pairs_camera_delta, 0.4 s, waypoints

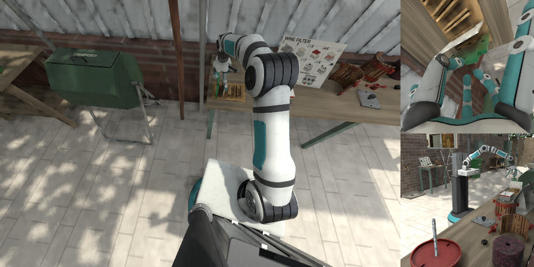R 131 -388 872, 5 14 99, -100 -2 5, 28, tips 0 -22 146, 113 -37 129, 13 18 147, -13 18 146, -112 -37 129. Base. Camera 825, 0 -43 -90

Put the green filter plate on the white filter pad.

position x=-8 y=+5 z=+16 rotation rx=-3.1 ry=-0.8 rz=+4.3 grip=+1 thumb thumb_x=+0 thumb_y=+0 thumb_z=+0 index index_x=+1 index_y=+0 index_z=-1 middle middle_x=+1 middle_y=+0 middle_z=+0 ring ring_x=+0 ring_y=+0 ring_z=+0 little little_x=+0 little_y=+0 little_z=+0 | base forward=+0 left=+0 turn_left=+0.0
